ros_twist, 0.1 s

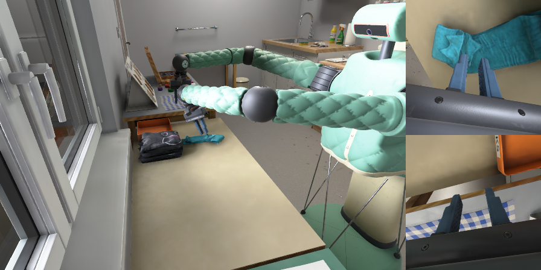R 758 -570 143, 9 0 -100, 100 -1 9, 36. L 684 -344 44, -32 26 -91, 71 -57 -41, 18. Base. Camera 937 738 577, -20 -87 -45, -97 24 -4

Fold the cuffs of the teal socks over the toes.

right_twist: {linear: {x: 0.000, y: 0.000, z: 0.000}, angular: {x: 0.00, y: 0.00, z: 0.00}}
right_gripper: {position: 0.036}
left_twist: {linear: {x: -0.003, y: 0.029, z: 0.081}, angular: {x: -0.21, y: -0.28, z: -0.14}}
left_gripper: {position: 0.023}
cmd_vel: {linear: {x: 0.000, y: 0.000}, angular: {z: 0.00}}
